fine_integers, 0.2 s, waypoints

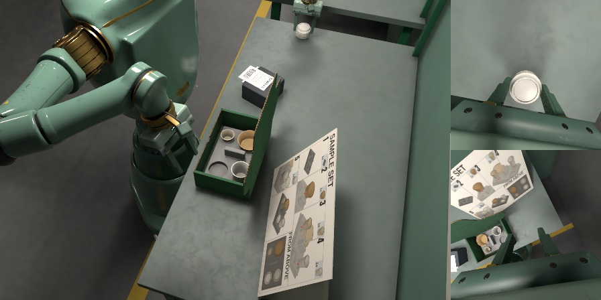R 398 -298 397, 34 0 -94, 1 -100 0, 48. L 266 658 41, 5 -16 -99, -96 -27 0, 60. Base. Camera 753 -651 1155, -32 46 -83, 84 55 -2
39816,-29800,39674,-30916,-130,-5449,4835,26608,65781,4097,24159,-18326,2071,5954,0,0,0

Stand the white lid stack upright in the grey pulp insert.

39796,-29847,39675,-30909,-128,-5453,4835,29855,64425,6342,24473,-18077,1947,5594,-12,15,3
